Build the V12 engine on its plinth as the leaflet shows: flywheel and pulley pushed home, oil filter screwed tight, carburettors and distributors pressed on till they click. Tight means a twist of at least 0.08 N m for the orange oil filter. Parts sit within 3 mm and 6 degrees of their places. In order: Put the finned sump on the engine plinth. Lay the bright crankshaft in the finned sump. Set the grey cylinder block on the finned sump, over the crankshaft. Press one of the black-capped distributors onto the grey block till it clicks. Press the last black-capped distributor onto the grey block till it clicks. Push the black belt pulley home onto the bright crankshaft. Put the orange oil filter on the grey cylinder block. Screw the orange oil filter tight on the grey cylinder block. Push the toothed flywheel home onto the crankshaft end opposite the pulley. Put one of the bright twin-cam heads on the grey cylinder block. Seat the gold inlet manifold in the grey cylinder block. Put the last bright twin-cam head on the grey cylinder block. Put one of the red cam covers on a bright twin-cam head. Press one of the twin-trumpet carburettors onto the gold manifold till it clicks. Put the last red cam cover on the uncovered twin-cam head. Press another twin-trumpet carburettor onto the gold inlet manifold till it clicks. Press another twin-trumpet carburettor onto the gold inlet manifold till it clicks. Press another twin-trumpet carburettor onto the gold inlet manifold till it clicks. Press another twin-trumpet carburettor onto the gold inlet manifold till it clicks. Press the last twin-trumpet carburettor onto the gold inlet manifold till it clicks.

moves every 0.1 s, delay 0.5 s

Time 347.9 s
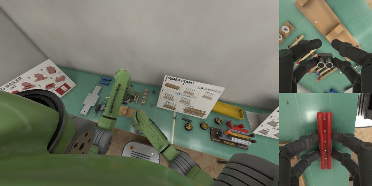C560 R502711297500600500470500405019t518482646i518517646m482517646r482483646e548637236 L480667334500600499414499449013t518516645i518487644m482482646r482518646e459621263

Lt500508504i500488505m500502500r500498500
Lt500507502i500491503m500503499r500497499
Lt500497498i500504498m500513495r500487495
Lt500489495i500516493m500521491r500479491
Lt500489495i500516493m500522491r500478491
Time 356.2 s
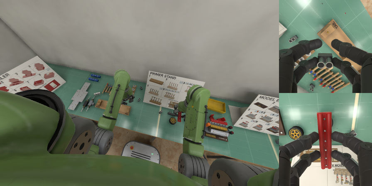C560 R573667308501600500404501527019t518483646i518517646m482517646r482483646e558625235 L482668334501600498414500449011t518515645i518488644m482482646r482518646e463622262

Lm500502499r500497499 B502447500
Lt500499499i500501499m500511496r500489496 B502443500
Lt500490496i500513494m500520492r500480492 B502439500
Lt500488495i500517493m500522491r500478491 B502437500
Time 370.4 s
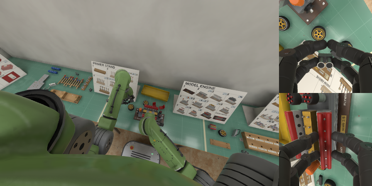C560 R520684308512588547477548415019t518483646i518517646m482517646r482483646e561632220 L480668334500600499414499449000t518508642i518496641m482482645r482517646e459622263

Lt500491496i500511495m500517493r500483493
Lt500487495i500517492m500522490r500478490
Li500514494m500521491r500479491
Lt500496498i500507497
Lt500503501i500496502m500511496r500489496
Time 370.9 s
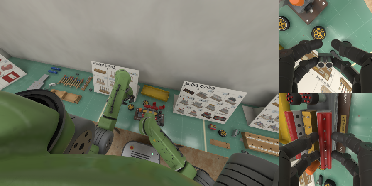C560 R520684308512588547477548415019t518483646i518517646m482517646r482483646e561632220 L480668334500600499414499449015t518517645i518486645m482481646r482518646e459622263

Lt500509504i500488505m500502500r500498500
hold
Lt500503502i500496502m500507498r500493498
Lt500493497i500509496m500516494r500484494
Lt500488494i500517492m500522490r500478490
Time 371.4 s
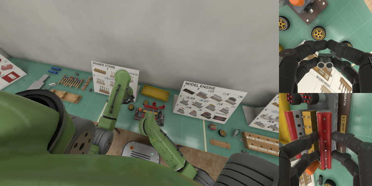C560 R520684308512588547477548415019t518483646i518517646m482517646r482483646e561632220 L480668334500600499414499449000t518508642i518496641m482482645r482517646e459622263

Lm500521491
Lt500495498i500507497r500479491
Lt500499500i500502499m500518493r500482493
Lt500505502i500493503m500508497r500492497
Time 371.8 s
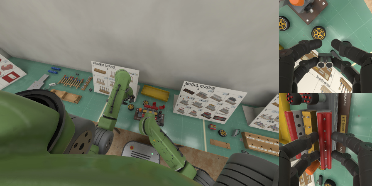C560 R520684308512588547477548415019t518483646i518517646m482517646r482483646e561632220 L480668334500600499414499449013t518516646i518487645m482482646r482518646e459622263

Lt500509503i500488504m500502499r500498499
Li500489504
Lt500500501i500499500m500510497r500490497
Lt500491497i500512495m500519493r500481493
Rt500502499i500498500m500497499r500503499 Lt500488495i500517493m500522491r500478491
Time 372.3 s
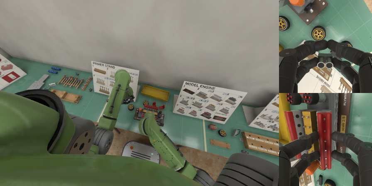C560 R520684308512588547477548415019t518483646i518517646m482517646r482483646e561632220 L480668334500600499414499449000t518510643i518495641m482482646r482517646e459622263

Rt500501500i500499500m500499500r500501500 Li500513494r500479491
Rt500499500i500501500m500501500r500499500 Lt500496498i500506497
Rt500498500i500502500m500502500r500498500 Lt500502501i500497502m500512496r500488496
Rt500497500i500503500m500503500r500497500 Lt500509504i500488505m500502500r500498500
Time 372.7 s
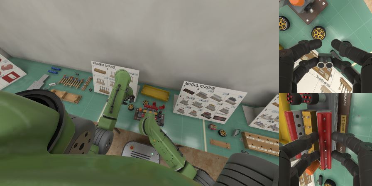C560 R520684308512588547477548415019t518483646i518517646m482517646r482483646e561632220 L480668334500600499414499449007t518513644i518490643m482482646r482518646e459622263

R500500500t500497500i500503500m500503500r500497500 Lt500508503
Rt500496500m500503500r500496500 Lt500504501i500494502m500506498r500494498
Ri500502500m500503500 Lt500494497i500508496m500516494r500484494
Ri500502500 Lt500488495i500516493m500522491r500478491
Lr500479491
Lt500495498i500508497m500521491r500479491
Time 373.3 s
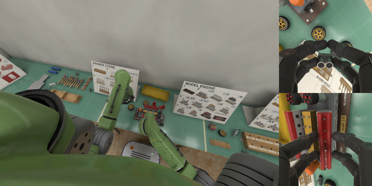C560 R520684308512588546477548415024t518480647i518520646m482520646r482480647e561632220 L480668334500600499414499449006t518513645i518491643m482482646r482518646e459622263

Ri500501500 Lt500499500i500502499m500517493r500483493
Lt500506503i500492504m500507498r500493498
Lt500509503i500488504m500502499r500498499
Li500489504
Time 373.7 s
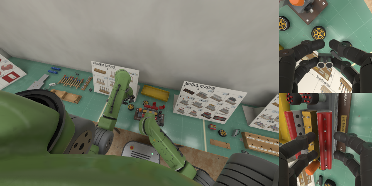C560 R520684308512588546477548415029t518477647i518522646m482523646r482477647e561632220 L480668334500600499414499449000t518510643i518494641m482482646r482518646e459622263

R500500499 Lt500498499i500502499m500512496r500488496
Lt500489496i500514494m500520492r500479492
Lt500488495i500516493m500522491r500478491
Lm500521491
Lt500499499i500502499m500517493r500483493
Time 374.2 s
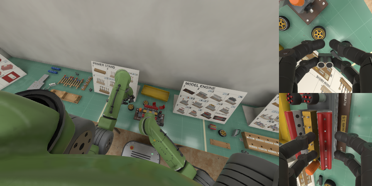C560 R520684308512588547477548415031t518477647i518523646m482523646r482477647e561632220 L480668334500600499414499449010t518515645i518489644m482482646r482518646e459622263

Lt500506502i500493503m500507498r500493498
Lt500509503i500488504m500502499r500498499
Li500489504
Lt500499500i500501500m500511496r500489496
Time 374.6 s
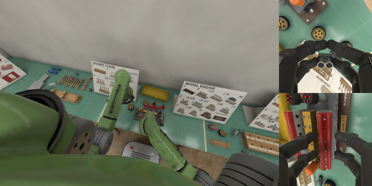C560 R520684308512588547477548415031t518477647i518523646m482523646r482477647e561632220 L480668334500600499414499449000t518508642i518496641m482482646r482517646e459622263

Lt500490496i500513494m500520492r500481492
Lt500488495i500517492m500522491r500478491
Li500512494r500479491
Lt500497499i500505498m500520492r500480492
Lt500504502i500495503m500510497r500490497
